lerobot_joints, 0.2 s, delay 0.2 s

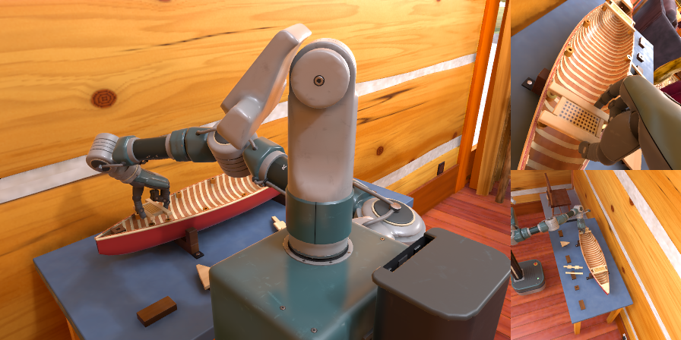R joints 103 1 -120 41 -91 102 -56, 689 -98 141, 2 -1 -100, 0 -100 1, 34, tips 14 12 124, 15 78 125, 6 45 63, -10 43 56, -22 42 51. Torso joints 666. Base. Camera -201 312 650, 70 -60 -40, -66 -75 -3
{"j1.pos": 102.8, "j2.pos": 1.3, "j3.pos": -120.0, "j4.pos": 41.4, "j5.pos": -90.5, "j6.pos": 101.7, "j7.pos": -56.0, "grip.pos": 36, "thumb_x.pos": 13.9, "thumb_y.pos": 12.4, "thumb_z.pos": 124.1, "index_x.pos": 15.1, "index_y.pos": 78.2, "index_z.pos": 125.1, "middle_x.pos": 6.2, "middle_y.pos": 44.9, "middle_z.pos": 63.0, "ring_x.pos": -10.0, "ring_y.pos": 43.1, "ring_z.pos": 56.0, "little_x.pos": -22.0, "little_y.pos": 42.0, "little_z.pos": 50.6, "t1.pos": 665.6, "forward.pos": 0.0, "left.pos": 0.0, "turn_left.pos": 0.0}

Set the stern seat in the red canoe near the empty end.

{"j1.pos": 101.9, "j2.pos": 1.2, "j3.pos": -120.2, "j4.pos": 41.0, "j5.pos": -90.8, "j6.pos": 101.0, "j7.pos": -55.7, "grip.pos": 20, "thumb_x.pos": 15.2, "thumb_y.pos": 34.2, "thumb_z.pos": 120.4, "index_x.pos": 17.0, "index_y.pos": 56.5, "index_z.pos": 121.2, "middle_x.pos": 6.2, "middle_y.pos": 45.0, "middle_z.pos": 62.9, "ring_x.pos": -10.2, "ring_y.pos": 43.0, "ring_z.pos": 55.9, "little_x.pos": -21.5, "little_y.pos": 41.5, "little_z.pos": 50.9, "t1.pos": 665.5, "forward.pos": 0.0, "left.pos": 0.1, "turn_left.pos": 0.0}
